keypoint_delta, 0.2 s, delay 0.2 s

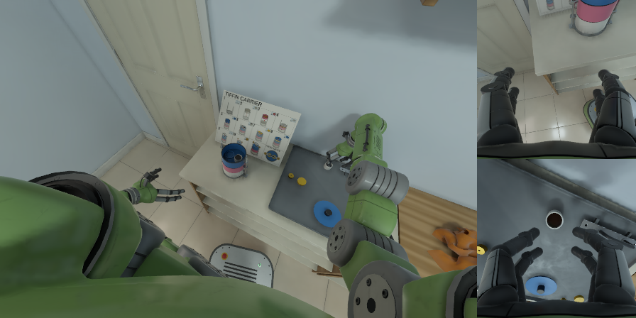R 493 674 437, 0 100 0, 100 0 -8, 51, tips 19 -33 147, 18 33 146, -18 33 147, -18 -33 146. L -303 628 298, 38 68 62, 77 13 -62, 126, tips 18 74 147, 18 -74 147, -18 -74 147, -18 74 147. Base. Camera 761, 0 83 56, 100 0 0

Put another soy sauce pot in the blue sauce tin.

R497519502495499500504499499t499500499i500500500m500500499r500500500 L500500500500500500500500500 B500500500
